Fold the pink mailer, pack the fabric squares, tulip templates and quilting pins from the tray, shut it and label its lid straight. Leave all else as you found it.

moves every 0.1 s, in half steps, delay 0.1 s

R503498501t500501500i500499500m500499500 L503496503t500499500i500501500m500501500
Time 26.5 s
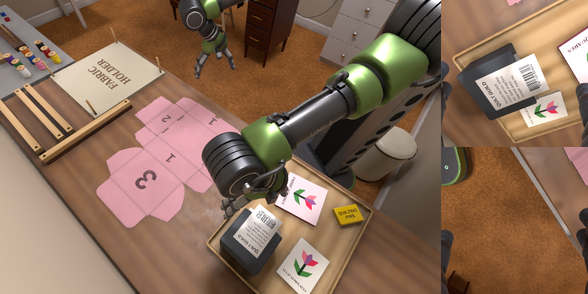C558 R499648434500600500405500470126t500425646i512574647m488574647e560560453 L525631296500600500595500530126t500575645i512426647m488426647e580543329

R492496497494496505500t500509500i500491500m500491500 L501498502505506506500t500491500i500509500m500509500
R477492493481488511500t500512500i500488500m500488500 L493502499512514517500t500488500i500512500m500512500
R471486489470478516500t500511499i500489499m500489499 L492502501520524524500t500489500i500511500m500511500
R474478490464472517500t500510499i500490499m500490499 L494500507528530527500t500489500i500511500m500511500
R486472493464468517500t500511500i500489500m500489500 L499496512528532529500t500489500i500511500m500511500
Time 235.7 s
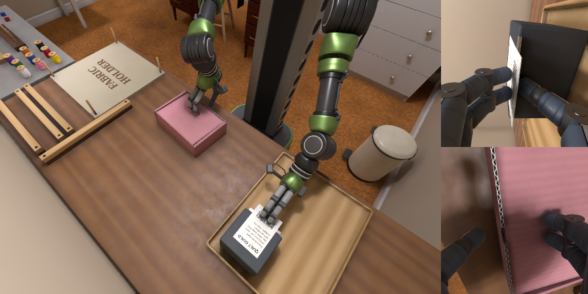C558 R489654392481596480433472431060t500460645i512537646m488539646e501577475 L536653293436510424506599508003t500511645i512490646m488492647e584575401

Ri500490500 Lt500496500i500505500m500500499
R504500509 L503498507t500499500i500501500m500503499
R504476509t500501500m500487499 L510494513t500497498i500503498m500507498
R497462508500492496500t500509500i500488500m500489500 L519484522t500493496i500506497m500510497
R486456504489480496500t500512500i500488500m500489501 L526472534t500490495i500507496m500510496
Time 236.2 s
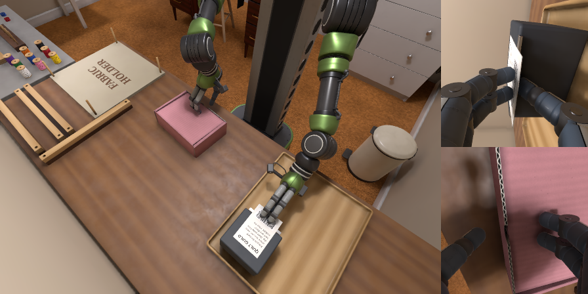C558 R490653393482597482433474431051t500461645i512531646m488529645e501577475 L537652294436510424506599508000t500509646i512493646m488493647e585576402

R477460504479468498500t500512500i500489500m500490501 L536460545m500507497
R472464506475462498500t500512500i500496500m500496500 L541446552t500489495m500507497
R468468508473458499500t500511500i500496500m500495500 L543438551i500506498
R467472504472458502500t500505500i500497500m500497500 L544432555
R465476505473456503500t500501500i500499500m500499500 L516438565504498500500t500491496
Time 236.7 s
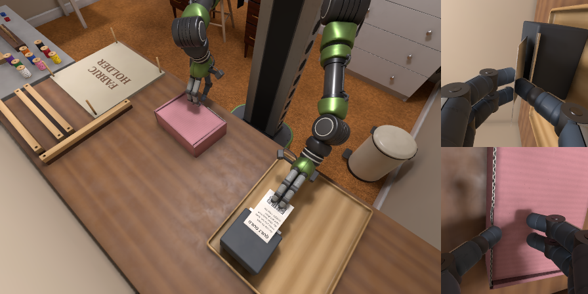C558 R485646393490593465449465422022t500480645i512520646m488519646e501578482 L544644302436511424506599509000t500508645i512494646m488495646e588579416

R464476503474456505500t500504498i500497499m500497499 L476450583512492497500
R463478506476456506500t500501500i500501500m500501500 L438462601515490495500
R463480506479454507500t500504499i500498499m500497499 L419470611516488493500
R461482507480454509500t500506498i500495499m500495499 L413474614512490492500
R460484505483454510500t500509497i500493498m500493498 L411480615510494493500
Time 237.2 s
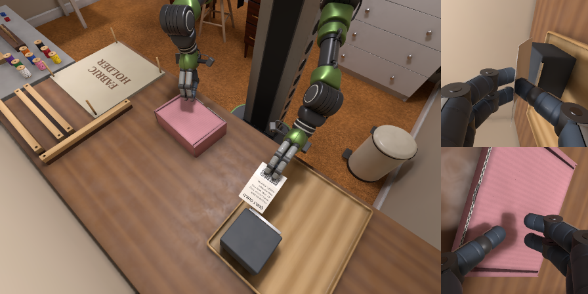C558 R478641393500586449475450417017t500483644i512518646m488516646e502579489 L537635319440519422509598518000t500507645i512494646m488495646e592578436

R458486504483454512500 L413484614506498493500
R459488501486452513500t500494503i500503502m500504502 L413488614504502494500
R458490499488452512500t500492503m500506502 L413488614500504496500
R456494500491452513500 L414490616498506496500
R457496502493452514500 L414492616495508498500
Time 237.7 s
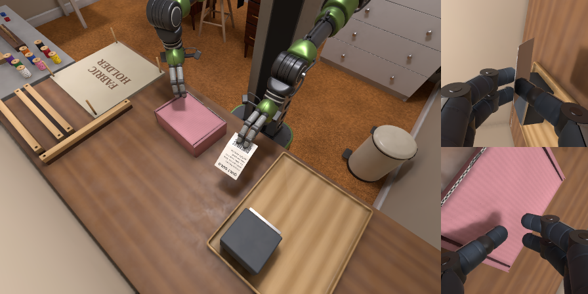C558 R470639393512581442506441419015t500483645i512516646m488516646e501579490 L519633342442525422514597521000t500507645i512494646m488495646e603576443

R455498503496452515500 L414494616493510499500
R454500501496452515500 L412496617490512502500
R453502499498452514500 L412498617491512504500
R453504499500452515500 L412498617491512509500
R453504499500452515500 L412500617492512510500
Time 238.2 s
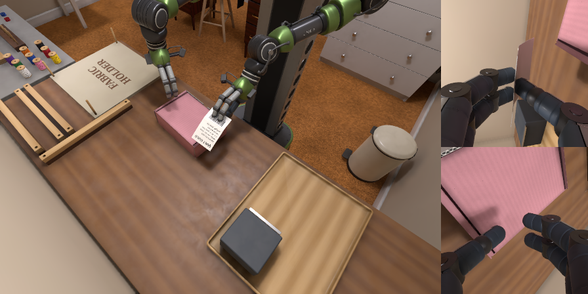C558 R461639393524580445537441429018t500482645i512517647m488517646e498578486 L502632364437521425515598515000t500507645i512494646m488495646e610576435

R454506501503452516500 L415500618491512513500
R454508501505452515500 L415500618491512515500
R463508501506462513500 L432500597492510512500
R477504502503476507500 L458498563
hold
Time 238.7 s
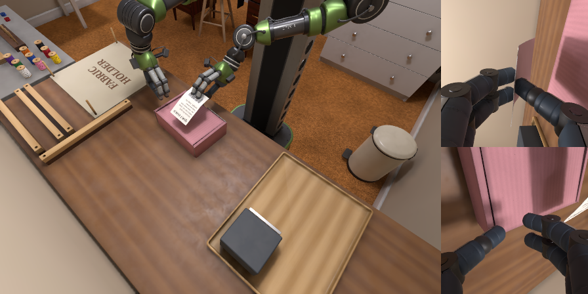C558 R453640393531584456563447443018t500482645i512517647m488517646e494577480 L485632386431511428508599508000t500507645i512494646m488495646e604578426

hold
L502500504501502502500
hold
hold
hold
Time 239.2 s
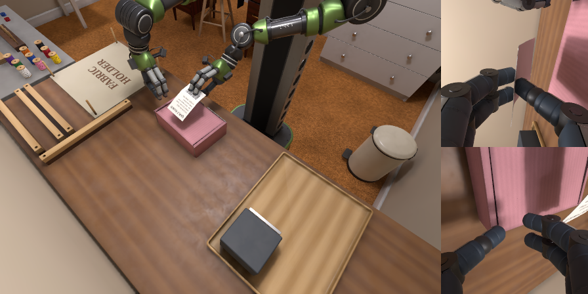C558 R452640393532585457565448445018t500482645i512517647m488517646e493577479 L484632388430510429506599508000t500507645i512494646m488495646e603578425

L500518496508500490500
L499534492518500481500
L498544490521500479500
R506500495 L498542495520502482500
R535502471 L501538502519502483500
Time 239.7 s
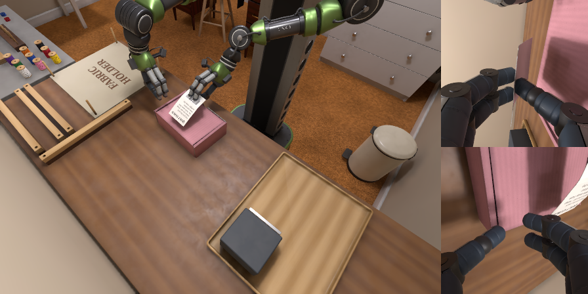C558 R452640393532585457565448445018t500482645i512517647m488517646e493577479 L483637387431522431515598516000t500507645i512494646m488495646e601578426

R568504441 L506534508517500484500
R594506418 L512532512519500483500
R604508409 L515528513517500484500
R598518421 L511520510514500487500
R583526436
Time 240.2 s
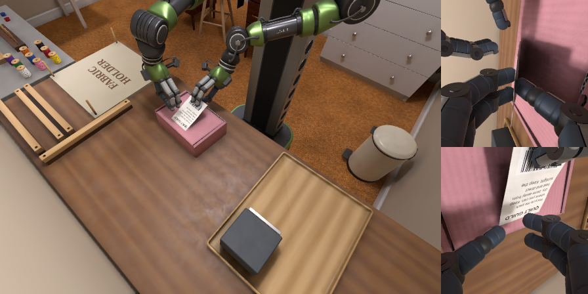C558 R466642380531585457565448444018t500482645i512517647m488517646e494576474 L485644388434537435526593527000t500507645i512494646m488495646e598578426

R557536461
R533538481
R516538497
R507534501
R503524503
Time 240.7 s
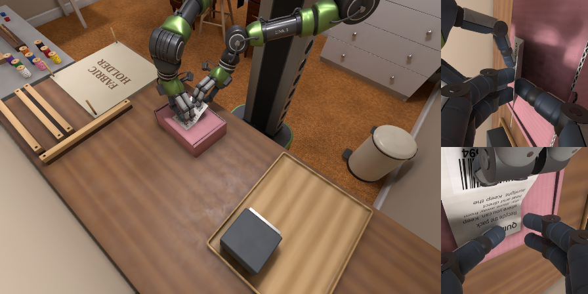C558 R475649374532585457565448444018t500482645i512517647m488517646e495575468 L485645389435541436528591530000t500507645i512494646m488495646e598579426

Rt500498501
Rt500495502
Rt500493503
Rt500491504
Rt500490504
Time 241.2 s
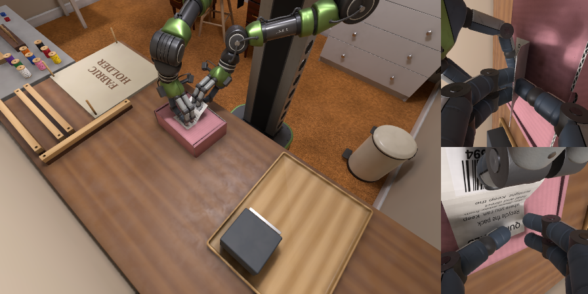C558 R475650374531585457565448445012t500487643i512517647m488517646e495574468 L485645389435541436528591530000t500507645i512494646m488495646e598579426

Rt500489505 Lt500490495m500506498
Rt500488505 Lt500492496i500504498m500505498
Rt500487505 Lt500498499i500501499m500502499
Rt500486504 Lt500501500i500499500m500499500
Rt500485504 Lt500502500i500498500m500498500
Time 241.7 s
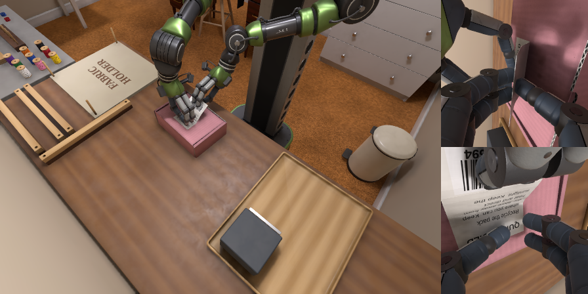C558 R475650374531585457565448445013t500487644i512517647m488517646e495574468 L485645389435541435528591530000t500508645i512494646m488494647e598579426

Rt500484504 Lt500503500i500497500m500497500
Rt500483505 Lt500505500i500495500m500496500
Rt500483505 Lt500508501i500494501m500492500
R502512504t500482505 Lt500508501i500494501
Rt500482504 Lt500507501
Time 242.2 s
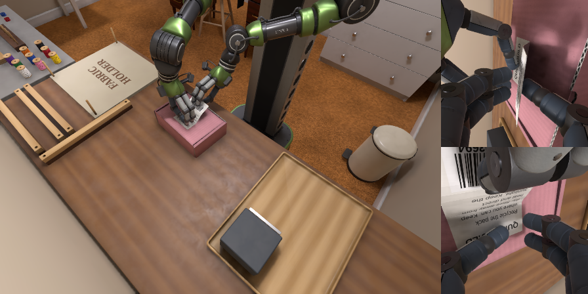C558 R475650374532584457565448445014t500485645i512517647m488517646e495574468 L485645389435540435528591530010t500515645i512488646m488488646e598579426

Rt500481504
Rt500480504 Lt500507500i500495500m500495500
L499496498t500507499i500494500m500494500
Rt500479504 L499492498t500506499
L498490496
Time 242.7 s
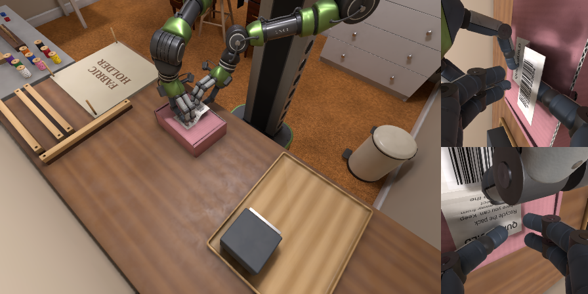C558 R475649374532584457565447445015t500484645i512517647m488517646e495574468 L485645389435540436528591530027t500525645i512481647m488481647e598579426

Rt500479505 L498490496t500501500m500499500
Rt500478505 L497490497
L497488497t500499501
Rt500477505 L497488497t500498501
L497488497t500497500
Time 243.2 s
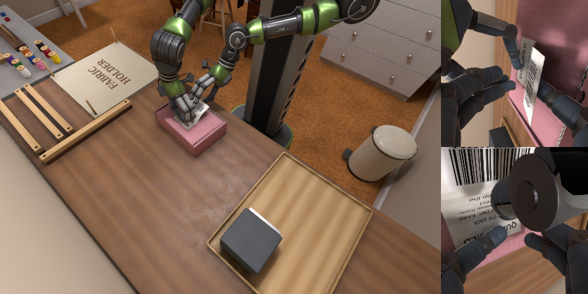C558 R475649373532584457565447445016t500484645i512517647m488517646e495574468 L485643388435541435528591530030t500526645i512479647m488479647e598579426

L500492500t500497500
Rt500477504 L504496505t500497500
Rt500476504 L508498507t500497500
L511498510t500496499
L512498512t500495499
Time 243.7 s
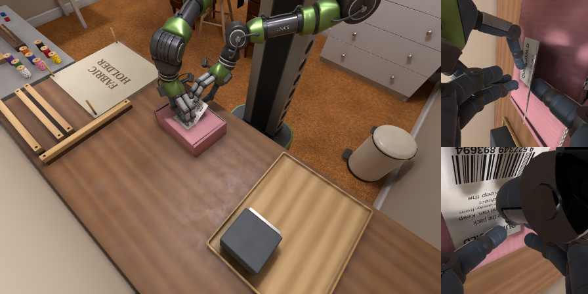C558 R475649373532584457565447445016t500483645i512517647m488517646e495574468 L485642389435540435527591530029t500526647i512479647m488479647e599578426

Rt500476504 L513498514
Rt500476504 L511498515t500494498
L515498518t500494498
Rt500476504 L521498523t500494497
L528498529t500499499
